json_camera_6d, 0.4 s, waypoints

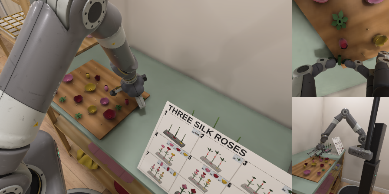R -37 6 978, 15 47 87, -41 -77 49, 22, tips 0 -24 158, 30 116 165, 0 22 160, -30 123 158. Camera 764, 3 -67 -74
{"arm": {"position": [-0.037, 0.006, 0.978], "rotation": [-0.901, 0.427, -0.073, -0.406, -0.774, 0.487], "gripper": 0.022, "thumb": [0.000, -0.024, 0.158], "index": [0.030, 0.116, 0.165], "middle": [0.000, 0.022, 0.160], "ring": [-0.030, 0.123, 0.158]}}

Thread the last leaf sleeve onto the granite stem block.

{"arm": {"position": [-0.040, 0.020, 0.993], "rotation": [-0.907, 0.409, -0.100, -0.406, -0.783, 0.471], "gripper": 0.022, "thumb": [0.000, -0.024, 0.158], "index": [0.030, 0.122, 0.159], "middle": [0.000, 0.022, 0.160], "ring": [-0.030, 0.125, 0.157]}}
